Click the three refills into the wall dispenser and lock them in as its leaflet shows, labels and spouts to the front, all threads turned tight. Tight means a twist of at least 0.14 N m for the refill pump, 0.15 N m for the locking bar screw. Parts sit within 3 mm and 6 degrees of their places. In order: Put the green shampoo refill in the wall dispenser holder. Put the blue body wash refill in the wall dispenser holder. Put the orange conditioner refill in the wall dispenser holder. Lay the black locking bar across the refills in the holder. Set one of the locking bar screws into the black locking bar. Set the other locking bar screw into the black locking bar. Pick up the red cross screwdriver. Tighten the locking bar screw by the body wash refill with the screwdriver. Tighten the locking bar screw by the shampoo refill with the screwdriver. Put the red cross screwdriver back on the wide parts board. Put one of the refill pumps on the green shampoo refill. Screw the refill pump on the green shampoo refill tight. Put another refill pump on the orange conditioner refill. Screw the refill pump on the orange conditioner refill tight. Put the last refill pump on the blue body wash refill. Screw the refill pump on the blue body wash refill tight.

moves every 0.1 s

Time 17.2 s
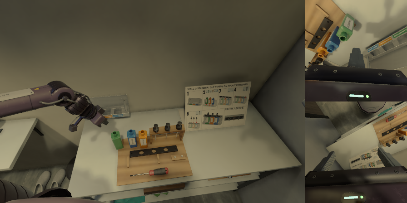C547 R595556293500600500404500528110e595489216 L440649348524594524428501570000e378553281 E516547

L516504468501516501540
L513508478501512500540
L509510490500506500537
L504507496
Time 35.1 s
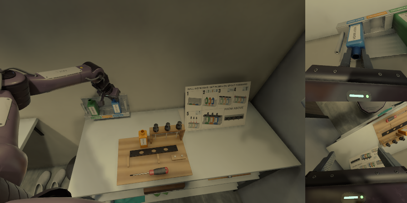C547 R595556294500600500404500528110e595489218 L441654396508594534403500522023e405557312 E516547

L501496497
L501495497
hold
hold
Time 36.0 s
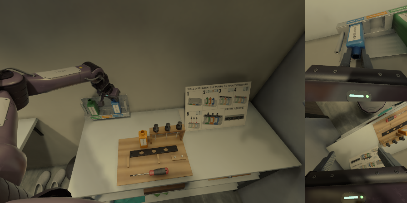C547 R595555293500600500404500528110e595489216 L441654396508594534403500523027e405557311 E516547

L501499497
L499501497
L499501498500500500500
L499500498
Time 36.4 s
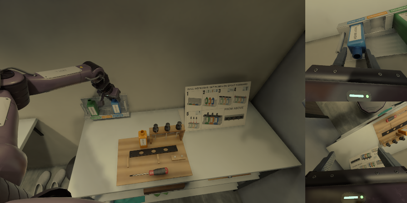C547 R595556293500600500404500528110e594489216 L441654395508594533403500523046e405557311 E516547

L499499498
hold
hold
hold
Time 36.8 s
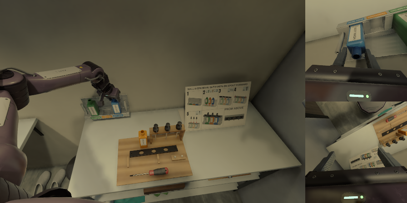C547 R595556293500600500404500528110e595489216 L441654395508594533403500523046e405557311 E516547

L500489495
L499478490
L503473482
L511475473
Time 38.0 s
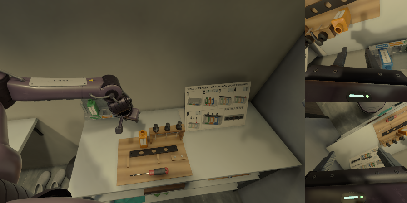C547 R595556293500600500404500528110e595489216 L474647350508594533403500524046e400554308 E516547

L531512465
L525513473
L516512484
L509510492
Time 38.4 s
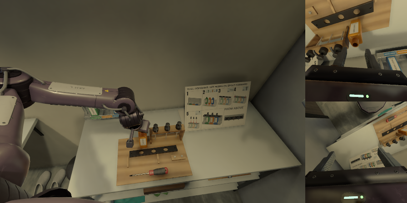C547 R595556293500600500404500528110e594489217 L483652341508594533403500524046e408557313 E516547

L503506497
L500502498500501499500
hold
L499499499500500500500
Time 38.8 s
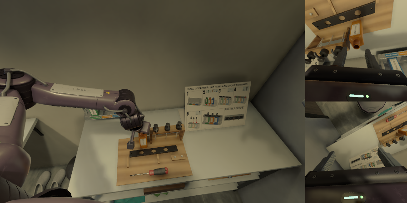C547 R595556293500600500404500528110e595489216 L484653340509594533403500524046e409559313 E516547

hold
hold
hold
hold
L499499500
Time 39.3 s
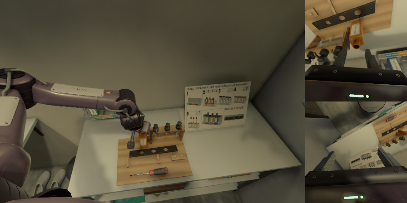C547 R595556293500600500404500528110e594489216 L484653340508594533403500524046e409558313 E516547

hold
hold
hold
L499504501
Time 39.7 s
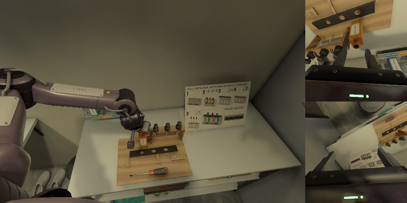C547 R595556293500600500404500528110e594489216 L484653341508594533403500524046e409558313 E516547

L500510503
L500516505e507504503
L501519506
L501518505
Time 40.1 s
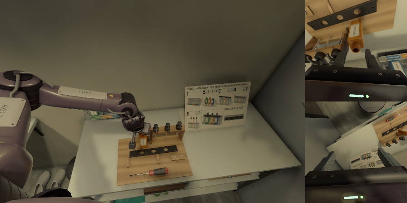C547 R595556293500600500404500528110e595489216 L484661344508594533403500524046e411561314 E516547

L501516504
L500513503
L500509502501501500460
L500506501501501500460
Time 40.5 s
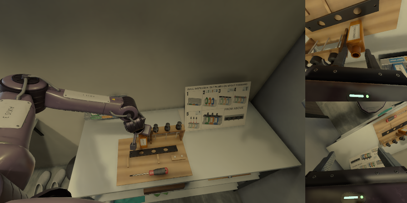C547 R595556293500600500404500528110e595489216 L484667345508594533403500525046e413564314 E516547

L500504501500500500460
L500502501
hold
L499500499500500500465
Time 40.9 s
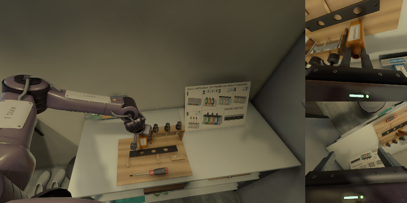C547 R595556293500600500404500528110e594489216 L484667346508594533403500525023e413564315 E516547

hold
hold
hold
hold
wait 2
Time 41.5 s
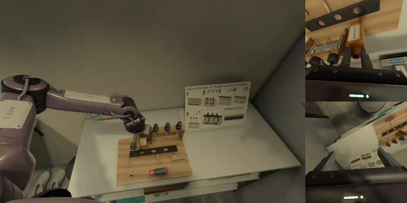C547 R595556293500600500404500528110e595489216 L484667346509594533403500525023e413564314 E516547

L500489499
L498476498
L493462494e488483496
L483455487e478478490
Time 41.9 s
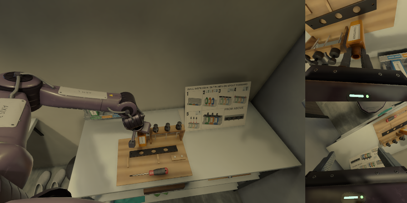C548 R595556293500600500404500528110e594489216 L483658344508594533403500525023e409560313 E516547

L470455484e465479481
L458460484e458481470
L450467495500499500500
L447475511
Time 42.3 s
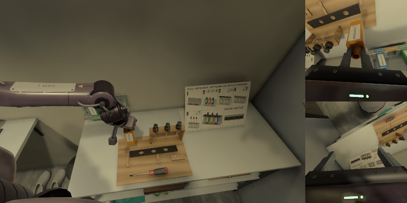C547 R595556293500600500404500528110e594489216 L466641340508594533403500524023e392552301 E516547

L449482526
L453488537501499500500
L458492544
L461495546
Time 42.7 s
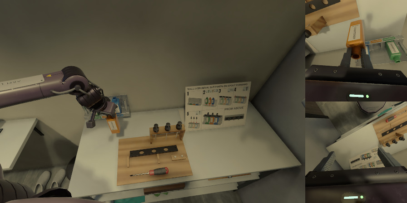C547 R595556293500600500404500528110e595489217 L445636355508594533403500524023e383551289 E516547

L465498548
L467501549e512497516
L470504549501499500500e516497522
L474506548
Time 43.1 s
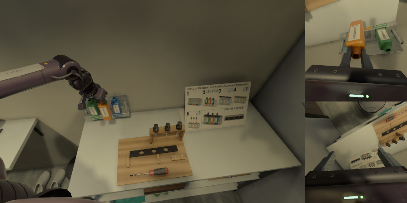C547 R595556293500600500404500528110e595489216 L430637378508594533403501523023e386551294 E516547

L480510539
L486512530
L492511519
L497508510
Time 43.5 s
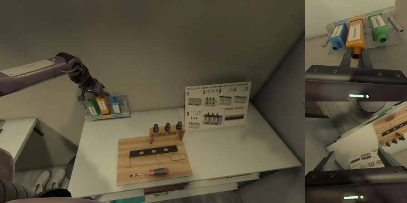C548 R595556293500600500404500528110e595489216 L423643392508594533403500523023e393553301 E516547

L500503503
hold
hold
hold
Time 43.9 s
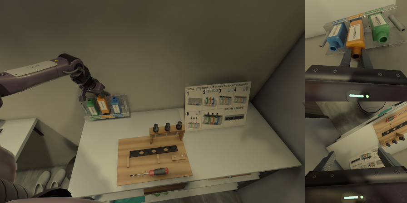C547 R595555293500600500404500528110e595489216 L423644394508594534403500523023e395553303 E516547

hold
hold
L502498498
hold
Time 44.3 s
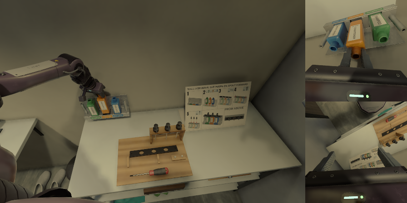C548 R595556293500600500404500528110e595489216 L423644394508594533403500523023e395553303 E516547

L502497497
hold
hold
hold
L500504499
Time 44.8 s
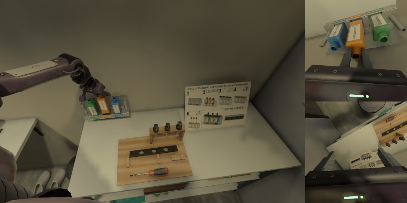C547 R595555293500600500404500528110e595489216 L423644393508594534403500523023e395553303 E516547

L500511499
L501516499
L501517498
L501513498500500500500
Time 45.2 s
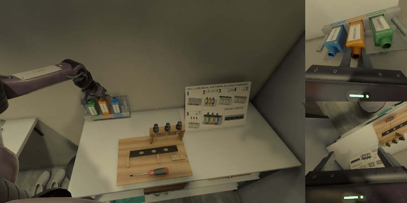C548 R595555293500600500404500528110e595489216 L423651394508594533403500523023e396556304 E516547

L500508498
L501505498
L501505497
L501506498500500501500
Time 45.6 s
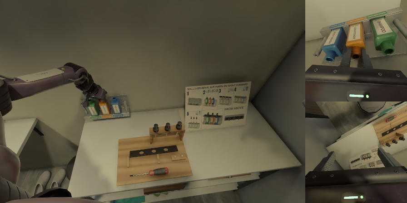C547 R595555293500600500404500528110e595489216 L423654394508594533403500523023e397557305 E516547

L500509498
L500512499
L499513499
L499513498
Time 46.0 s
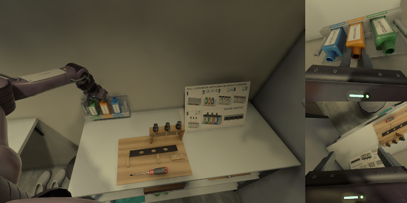C547 R595556294500600500404500528110e594489218 L423654396507594534403499522023e398558308 E516547

hold
hold
hold
L498515497
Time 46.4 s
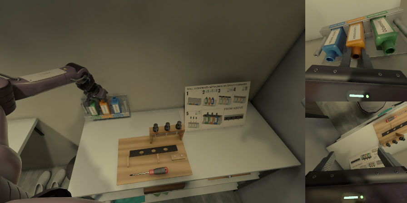C547 R595556294500600500404500528110e594489219 L423654396507594534403499522023e398558308 E516547

L498516497
L498517497e504504503
L500517498e505503503
Le504505503
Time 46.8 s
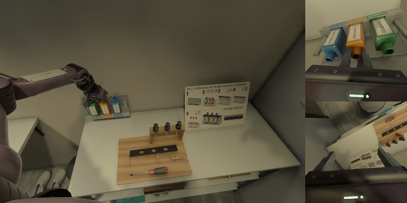C547 R595556294500600500404500528110e594489220 L423655396507594534402500522023e398558309 E516547

L500518498
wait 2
L500510498
L500502498
L501498498
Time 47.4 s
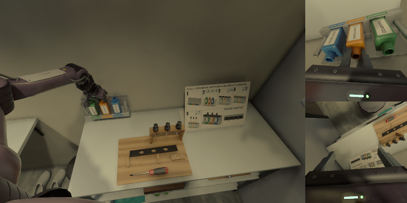C547 R595556294500600500404500528110e595489218 L423655395507594534402500522023e398558306 E516547

L501496498
L501495498
hold
hold
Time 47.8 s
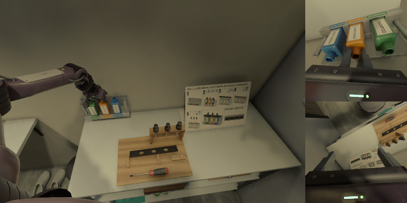C548 R595555293500600500404500528110e595489216 L423654393507594534402500522023e397557304 E516547

hold
L501497498
L501498499499501500523
L501499498
hold
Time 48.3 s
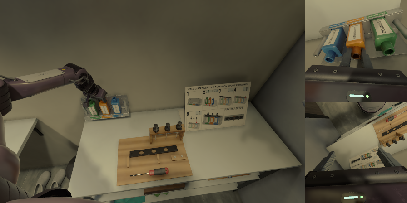C547 R595556293500600500404500528110e595489216 L423655394507594534402500522023e397557305 E516547

hold
hold
L500500498
hold
